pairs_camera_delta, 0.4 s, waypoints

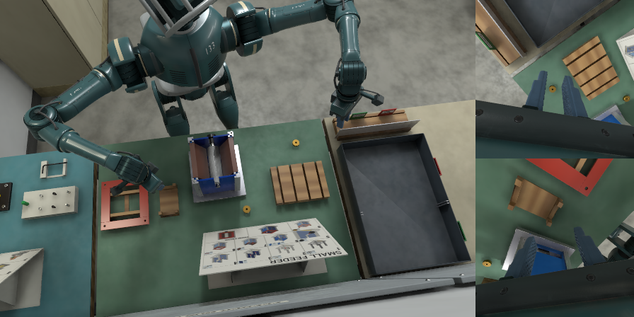R -281 75 1080, 6 22 97, -76 -63 19, 56. L 341 -122 1046, 16 52 84, -64 71 -31, 24. Base. Camera 1209, 0 -36 -93

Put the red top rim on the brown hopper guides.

R: position x=-50 y=+46 z=+36 rotation rx=+4.2 ry=-10.2 rz=-34.2 grip=+1 | L: position x=-1 y=+0 z=-1 | base forward=+0 left=+0 turn_left=+0.0
